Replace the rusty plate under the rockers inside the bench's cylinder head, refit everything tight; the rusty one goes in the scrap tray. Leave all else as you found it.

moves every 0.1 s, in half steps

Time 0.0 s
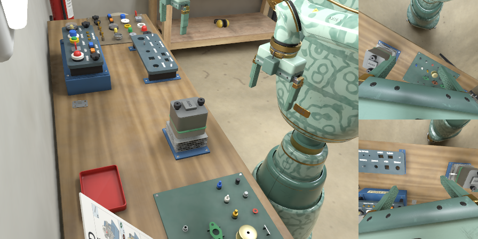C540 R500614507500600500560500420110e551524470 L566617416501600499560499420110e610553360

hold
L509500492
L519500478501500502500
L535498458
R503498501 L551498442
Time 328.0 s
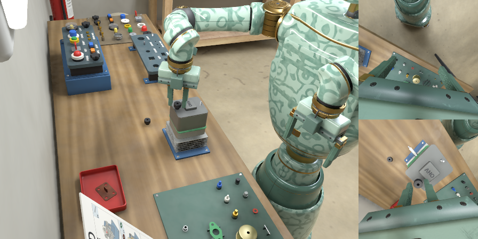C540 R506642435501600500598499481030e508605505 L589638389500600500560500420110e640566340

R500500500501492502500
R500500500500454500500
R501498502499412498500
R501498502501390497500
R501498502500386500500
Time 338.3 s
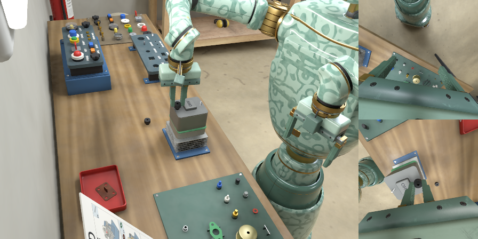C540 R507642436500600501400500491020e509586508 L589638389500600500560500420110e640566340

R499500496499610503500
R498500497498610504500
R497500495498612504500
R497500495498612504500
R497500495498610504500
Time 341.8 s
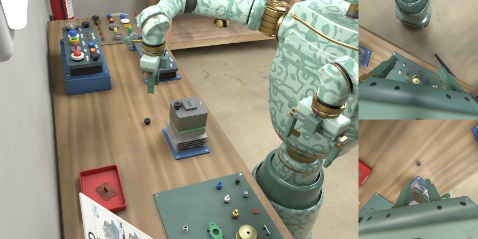C540 R485644456500600501512499599038e510594523 L589638389500600500560500420110e640566340

R469596523500392500500
R483602511499392498500
R492596506499394498500
R499574503500410500500
R503548501498434501500
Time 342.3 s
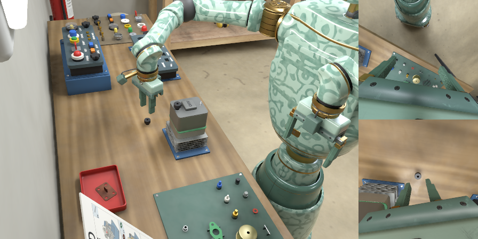C540 R482667458500600501431500572038e510602524 L589638389500600500560500420110e640566340

R502526499498464501500
R500514500
R500506500500498500500
hold
hold
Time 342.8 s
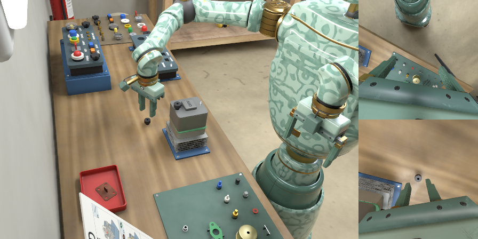C540 R482670458500600500424500564038e510603524 L589638389500600500560500420110e640566340

R503516501500500500496
R501532502
R500538500
R500532500
R502522499
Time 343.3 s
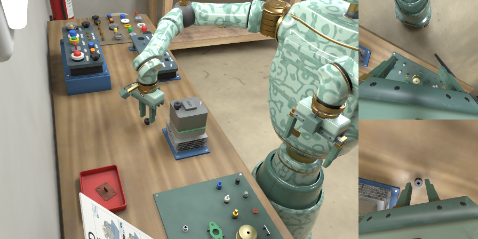C540 R482677458500600500423500564034e510607523 L589638389500600500560500420110e640566340

R501516502
R501510502
R501508502
R500504500
hold
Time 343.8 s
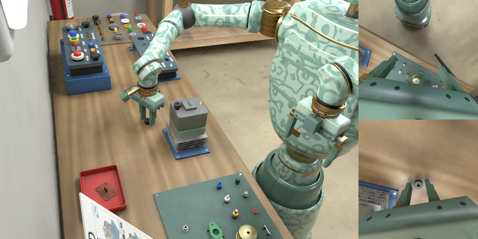C540 R482680458500600500424500564034e510608523 L589638389500600500560500420110e640566340

hold
R501498502500500500466
hold
hold
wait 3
R500482500
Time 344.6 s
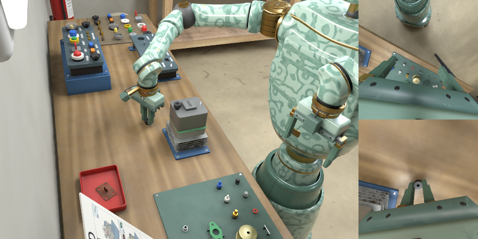C540 R482680458500600500424500564021e510608523 L589638389500600500560500420110e640566340

R500460500500494500500
R502430499500458500500
R503410498499418498500
R508396494499396498500
R514392493501392497500
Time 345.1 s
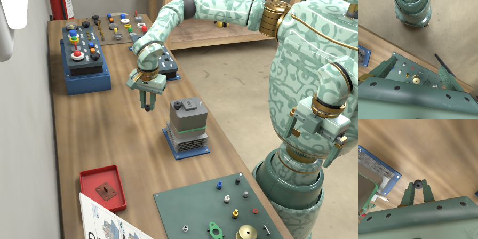C540 R482661458499600499402500521021e510598525 L589638389500600500560500420110e640566340

R518390491502390499500
R523392487502390499500
R536400481501390497500
R552412477501390497500
R574436470501390497500
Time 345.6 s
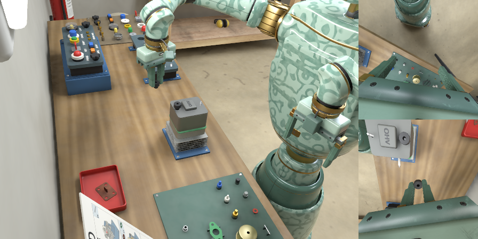C540 R489637455500600499423500437021e511584524 L589638389500600500560500420110e640566340

R592460468501392497500
R601476464501392497500
R604482465499390498500
R601486464499390498500
R593490467501390497500
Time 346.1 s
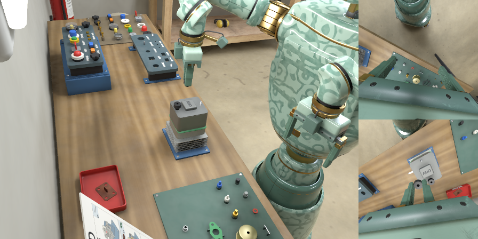C540 R516628445500600500521500402021e512577518 L589638389500600500560500420110e640566340

R567506477501390497500
R536522488501398497500
R512524497499434498500
R503516498499474498500
R502506499
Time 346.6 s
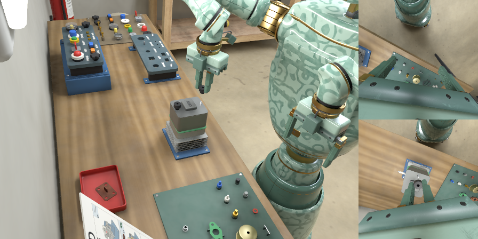C540 R525631442500600500578500438021e512576513 L589638389500600500560500420110e640566340

R500502500500500500500
hold
R501498502
hold
hold
hold
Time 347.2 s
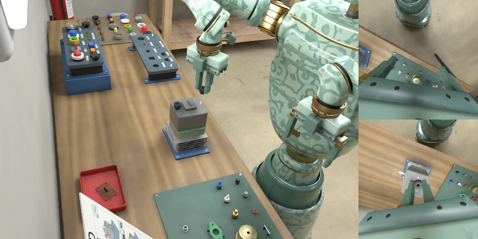C540 R525631442500600500578500438021e512576513 L589638389500600500560500420110e640566340

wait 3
R503502501
R503506501
R503508501
R501510502
R501510502
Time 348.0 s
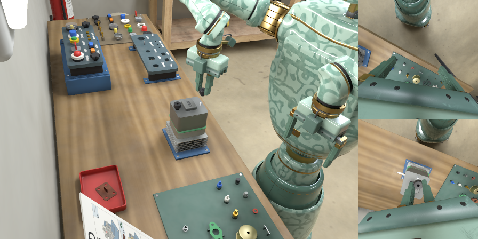C540 R525633442500600500579500438021e511577513 L589638389500600500560500420110e640566340

R501510502
R500510500
R500510500
R500510500
R501510502
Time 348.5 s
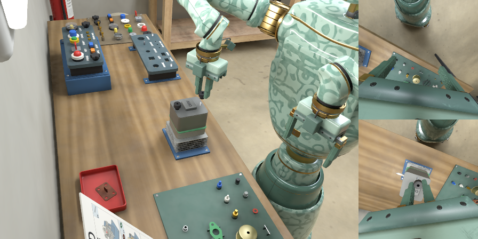C540 R525636442500600500578500438021e511578513 L589638389500600500560500420110e640566340

R501510502
R501510502
R500510500
R500510500
R502510499
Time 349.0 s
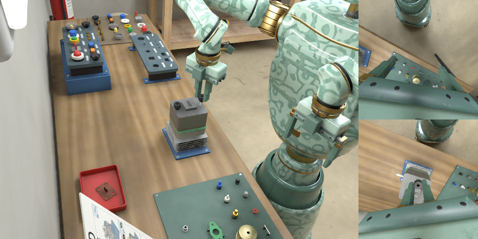C540 R525639442500600500578500438021e510580513 L589638389500600500560500420110e640566340

R503510501
R501510502500498500500
R501514502
R500498500500500500500
R502496499
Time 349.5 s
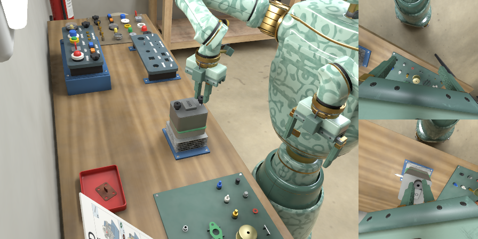C540 R525640442500600500579500438021e510580513 L589638389500600500560500420110e640566340

R503492501
hold
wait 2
R500500500
R500500500499498498500
R500502500
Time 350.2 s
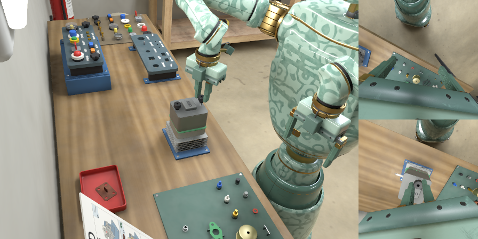C540 R525639442500600500579499439021e510580513 L589638389500600500560500420110e640566340

R502502499
R503502498
R504500499
R506500501
hold
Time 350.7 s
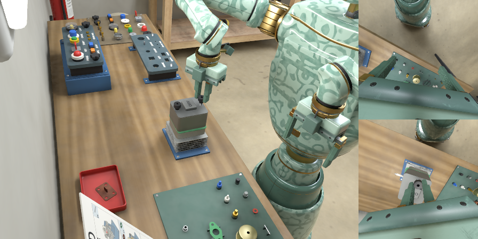C540 R525640442500600500579500439021e510580513 L589638389500600500560500420110e640566340

R505500504
R503500505
R502500503
R501500502
R500500500
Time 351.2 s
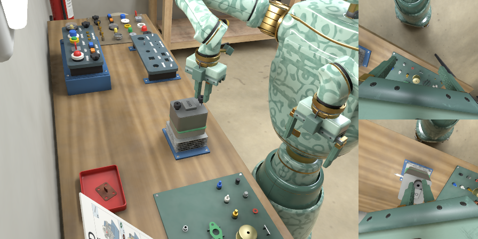C540 R525640442500600499579499439021e510581513 L589638389500600500560500420110e640566340

hold
R502502499
R502506499
R503508501
R503508501
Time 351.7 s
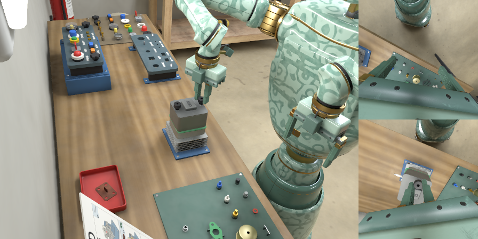C540 R525641442500600500579500439021e510581513 L589638389500600500560500420110e640566340

R503506501
hold
R503502501502500499500
hold
hold
R503502501500544500500
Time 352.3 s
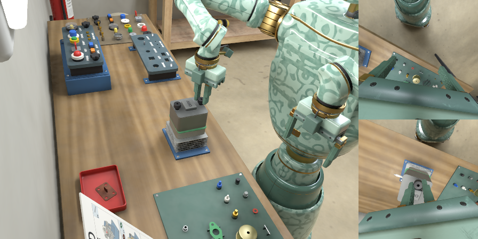C540 R525642442500600500577500437021e510581513 L589638389500600500560500420110e640566340

R502502499500588500500
R502502499500608500500
R502502499501610502500
R502502499501612502500
R502502499501612502500
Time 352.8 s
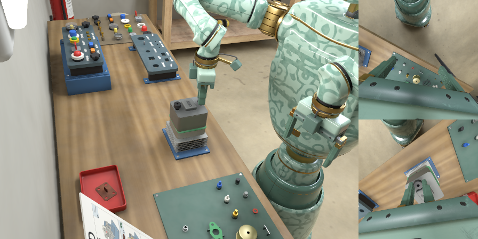C540 R525642442501600499492499400021e509585513 L589638389500600500560500420110e640566340

R502502499501610502500
R502502499501610502500
R501502497499612503500
R501502497499612503500
R501502497499610503500
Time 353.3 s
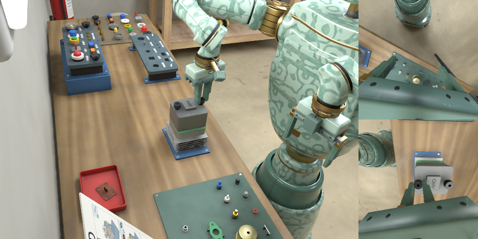C540 R525642442500600500412500453021e509589513 L589638389500600500560500420110e640566340

R501502497499610503500
R501502497499612503500
R501502497499612503500
R501502497499612503500
R501502497499610503500
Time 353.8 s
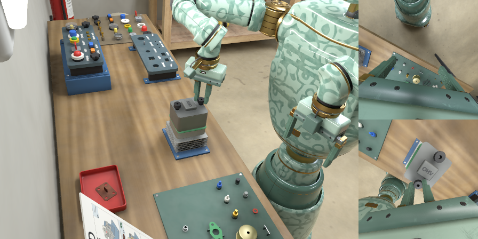C540 R525642442500600500412500548021e508594512 L589638389500600500560500420110e640566340

R501502497499610503500
R501502497501610504500
R499500498501612504500
R499500498499612503500
R499500498499612503500
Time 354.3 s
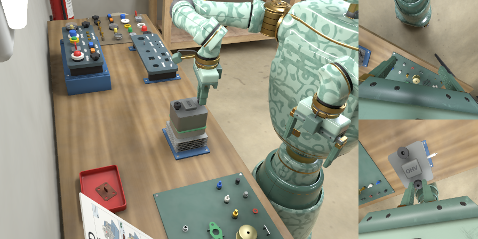C540 R525642442500600500492500600021e508599512 L589638389500600500560500420110e640566340

R499500498501610502500
R501500497501610502500
R501500497501612502500
R502500499501612502500
R502500499501612502500
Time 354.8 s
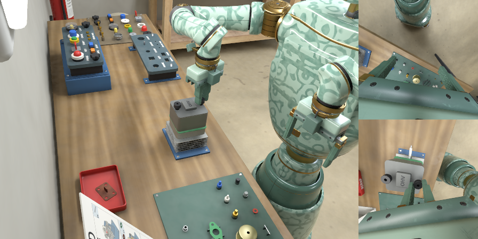C540 R525642442500600500579499561021e508605510 L589638389500600500560500420110e640566340

R502500499501610502500e501516494
R502500499501604502500
R502500499500566500500
R502500499500526500500
hold
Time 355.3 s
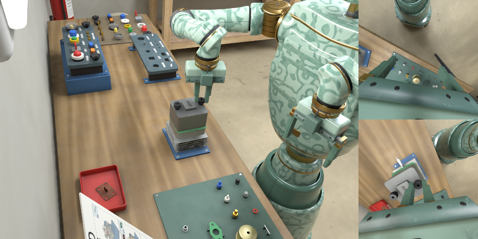C540 R525642442501600501600499506021e508609509 L589638389500600500560500420110e640566340

hold
R502500499498500501510
hold
hold
hold
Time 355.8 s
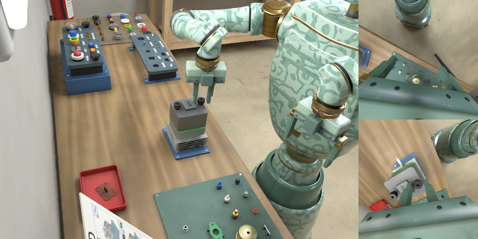C540 R525642442500600500600500506031e508609509 L589638389500600500560500420110e640566340

R501500502500492500500
R501500502500454500500
R500498500502412499500
R500498500502388499500
R500498500499384498500
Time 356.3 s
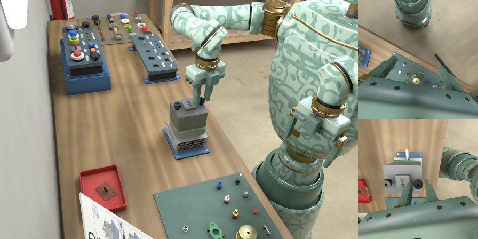C540 R525642442500600501577499564031e508605510 L589638389500600500560500420110e640566340

R501498502499384498500
R501498502499386498500
R500498500500386500500
R500498500500386500500
R501498502502384499500
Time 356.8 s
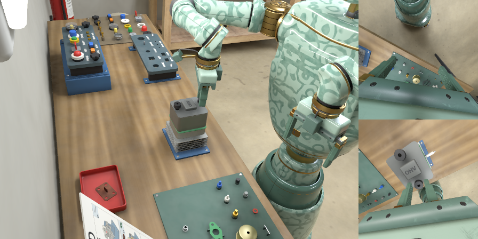C540 R525642442499600500484499599031e508598511 L589638389500600500560500420110e640566340

R501500502501384497500
R500500500499384498500
R500498500499386498500
R500498500500386500500
R500498500499384498500
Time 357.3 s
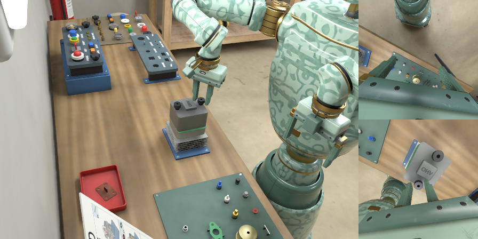C540 R525642442499600500406499535031e508592512 L589638389500600500560500420110e640566340

R500498500501384497500
R501498502502386499500
R503498501500386500500
R502498499499384498500
R500498500501384497500
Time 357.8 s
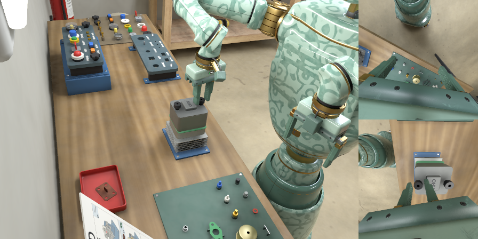C540 R525642442500600499423499437031e509587513 L589638389500600500560500420110e640566340

R500500500501384497500
R501498502499384498500
R501498502499392498500
R501498502500432500500
R500500500500474500500
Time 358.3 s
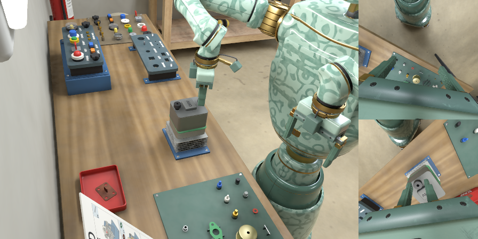C540 R525642442500600499494499400031e510583513 L589638389500600500560500420110e640566340

hold
R501500502500500500469
hold
hold
hold
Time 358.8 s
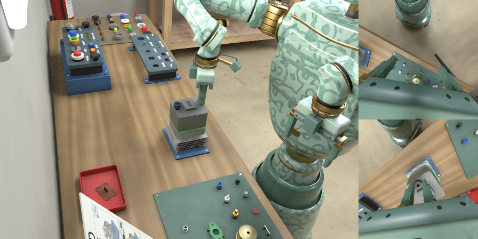C540 R525642442500600500495500400021e510583513 L589638389500600500560500420110e640566340

R502498499500508500500
R502498499500548500500
R502498499500590500500
R502498499501610502500
R502498499499614503500
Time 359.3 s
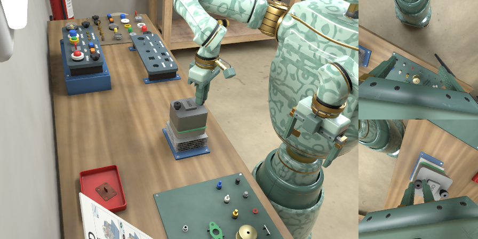C540 R525642442500600500437500422021e509585513 L589638389500600500560500420110e640566340

R501498497499616503500
R501498497499616503500
R501498497499616503500
R501498497499618503500
R501498497499616503500
